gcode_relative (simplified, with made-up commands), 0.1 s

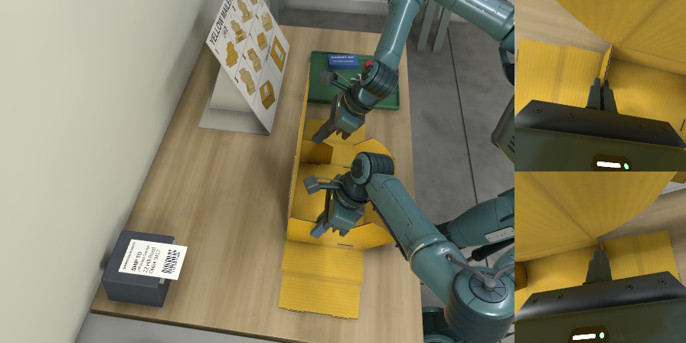R 519 -46 89, 53 0 -84, 0 -100 0, 0. L 497 194 49, 40 0 -92, 1 -100 0, 3. Base. Camera 504 871 909, 12 -69 -72, -99 -17 0

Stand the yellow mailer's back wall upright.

T2 G91 G1 X0.0 Y0.0 Z0.0 A0.0 B0.0 C0.0 S0.1
